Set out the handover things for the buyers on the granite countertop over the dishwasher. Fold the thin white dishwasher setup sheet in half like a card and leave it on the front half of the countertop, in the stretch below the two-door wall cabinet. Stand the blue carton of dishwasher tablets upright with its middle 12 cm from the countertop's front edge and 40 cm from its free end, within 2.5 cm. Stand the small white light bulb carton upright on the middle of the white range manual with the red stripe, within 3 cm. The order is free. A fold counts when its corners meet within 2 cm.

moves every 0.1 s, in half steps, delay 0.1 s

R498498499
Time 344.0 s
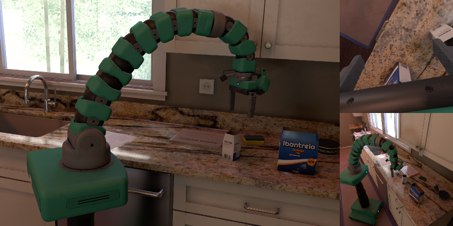C515 R572595595499600500455499589110e519507575

R489500504
R474500512501500498500
R452502521502498496500
R431506529502496496500
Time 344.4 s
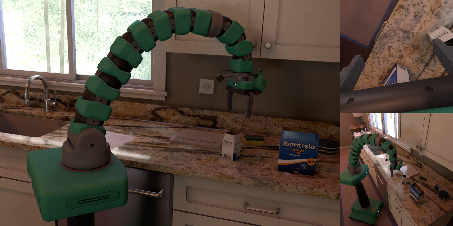C515 R568595597501600501455500589110e517506575

R414508536504496497500
R405510541504496497500
R401508544504496497500
R396510545504496497500
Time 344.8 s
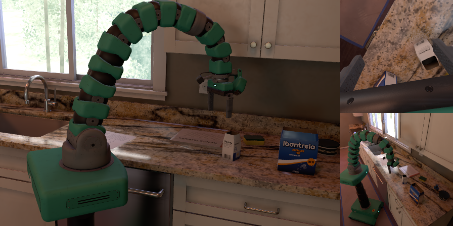C515 R547599606504600503451500587110e500500579

R399510545504496497500
R396510545504496497500
R400510547504496497500
R398510546505496498500
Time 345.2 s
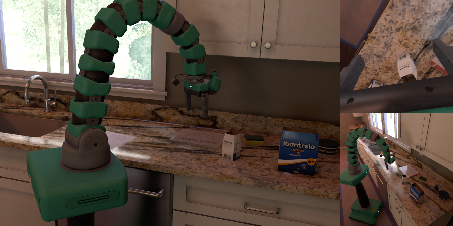C515 R525602616508600505449500586110e482498585

R398510546505496498500
R397510544504496497500
R397510548504496497500
R398512546503496499500
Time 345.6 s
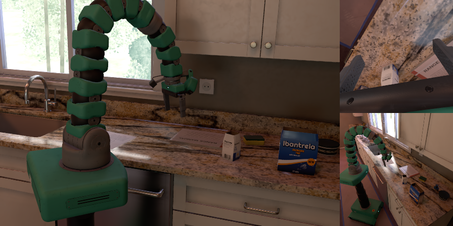C515 R504605625511599507447500585110e464497591

R397510548505494498500
R395510547505494498500
R396512545503496499500
R397512548504496497500
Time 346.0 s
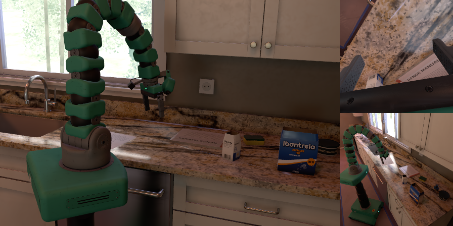C515 R482608635514599510444499583110e447499596

R394512549504496497500
R395510547505496498500
R395512547505494498500
R394512545504494497500
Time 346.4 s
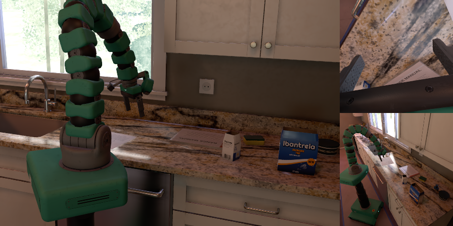C515 R461611645517598513441499581110e428502601

R393512546503496499500
R395512547503496499500
R395512547505494498500
R393512546505494498500
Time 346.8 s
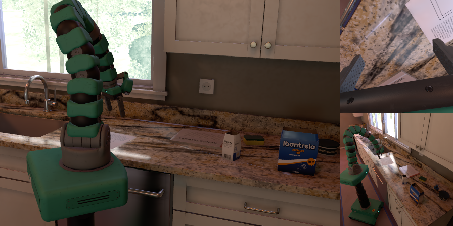C515 R439614655520597515439500579110e409507605

R394512545504496497500
R394512545504496497500
R394512545504494497500
R395514543503494499500
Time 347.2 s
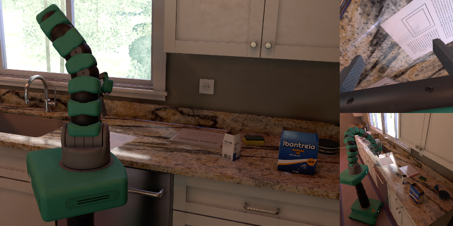C515 R418617664523596518437501578110e390515607

R393514546504494500500
R394512545504494500500
R400514541503496499500
R411512537503496499500
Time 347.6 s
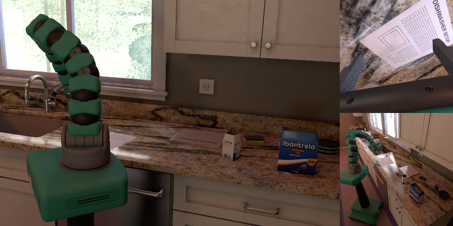C515 R396620674525594521435501576110e377524610

R428508530503496499500
R447506523
R468506511501498503500
R485500504
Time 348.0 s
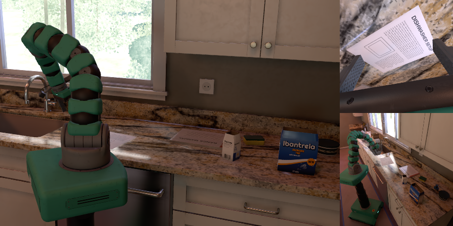C515 R385622679526594523433501575110e372529612

hold
hold
hold
hold
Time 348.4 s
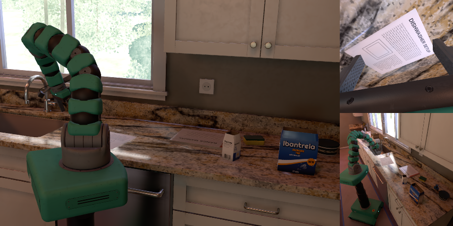C515 R384621679525594523433500574110e373529612

hold
R499496502
hold
hold
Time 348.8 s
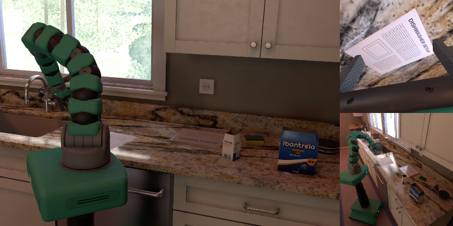C515 R384621679525594523433500574110e373529612

R500500500500500500460
R504508511502500496460
R509518527505500494460
R516532545509500491460
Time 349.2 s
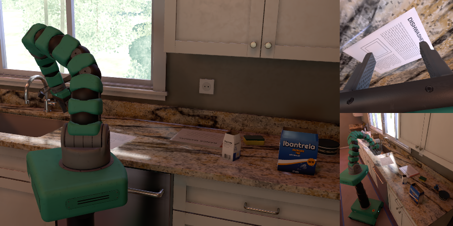C515 R385623681527593524433500574062e373530613

R521542559512500488460
R523554571515500487475
R527560577516502485500e511554570
R526560584516500485500e511546583
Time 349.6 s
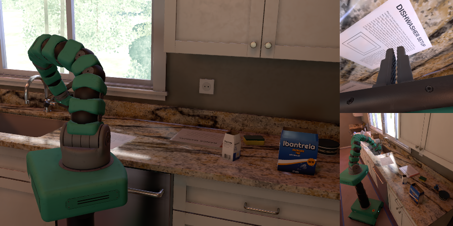C515 R390634696538587532434501575005e375543625

R525566583517500484500e512564577
R524558576518500486500e517572561
R518558564516498490500e518570551
R511556541512498494500
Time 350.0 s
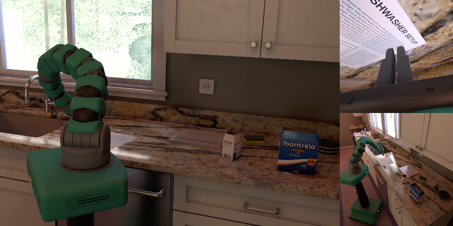C515 R395648712547578540434501575005e379558641

R506548516
R500534504
R499522502e497514505
R500512500
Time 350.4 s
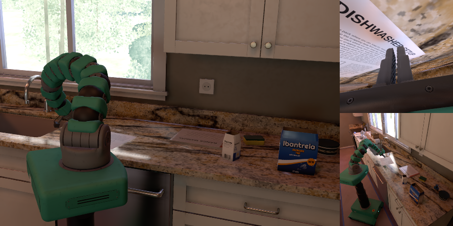C515 R397656715548577542434500575005e380565644

hold
hold
hold
hold
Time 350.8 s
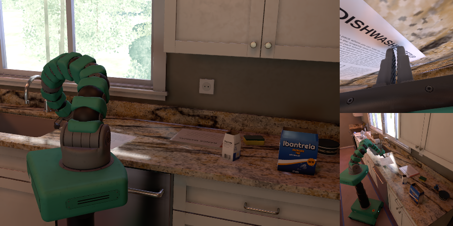C515 R396657714548577543434500575005e380565644

hold
R511502505
R525504512501498498500
R547504523501496498500
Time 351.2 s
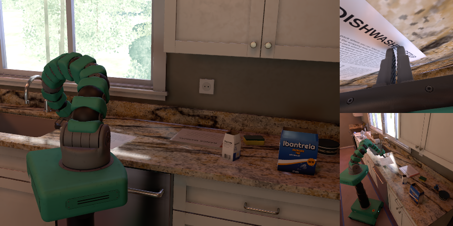C515 R399657716548577543433500574005e381566645

R566502529500494500497
R582502537500494500500
R589502541500494500500
R591502541500494500505
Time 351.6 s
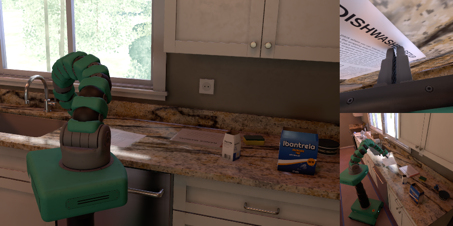C515 R414657723546576545430500572000e392565650

R591502541500494500507
R591502541500492500500
R593502542500492500500
R585502541502494501500
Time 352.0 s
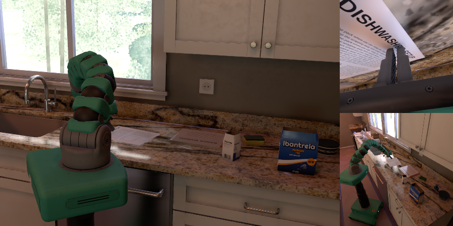C515 R433657731544577547427501568004e407565657

R576502536502494501500
R562502528
R544502519500496500500
R523500509
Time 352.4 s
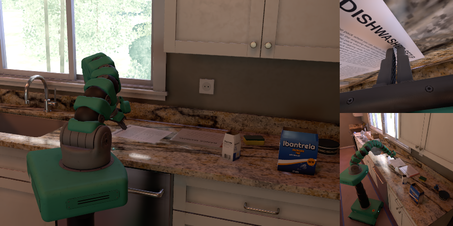C515 R446657737542577548424500565005e418566661

hold
hold
hold
R511502496500496500500
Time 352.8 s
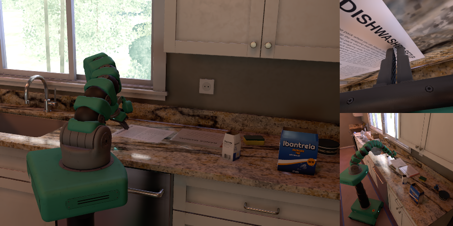C515 R447657738542577549424500565004e419566661

R522502491500492500500
R529502485500490500500
R529502485500490500500
R527502484
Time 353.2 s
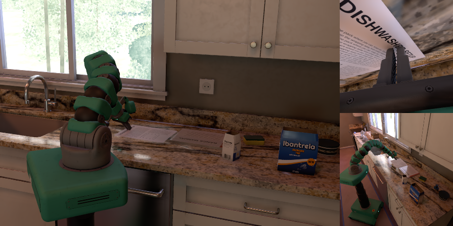C515 R452657735538576552420500559004e422564659

R528502487498496499500
R529502490
R532502489
R541502484
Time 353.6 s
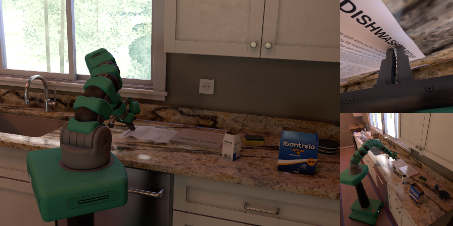C515 R458657733537576553418500558004e425562657

R552502480
R561502478
R561502478
R564502478
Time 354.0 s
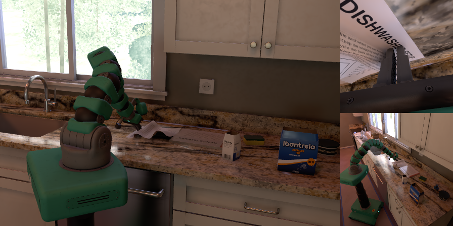C515 R469657728537576553418500558004e431561656

R561502478
R562504477
R566504474
R567504477
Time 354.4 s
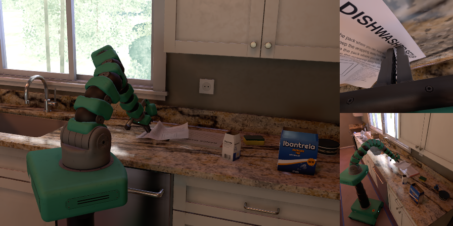C515 R482657723537576553418500558004e439561654

R566504478
R564504478
R562504477
R553504481
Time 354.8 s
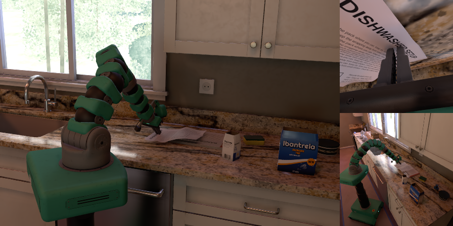C515 R495657718537576553418500558004e448560652

R542504487
R523504493
hold
hold
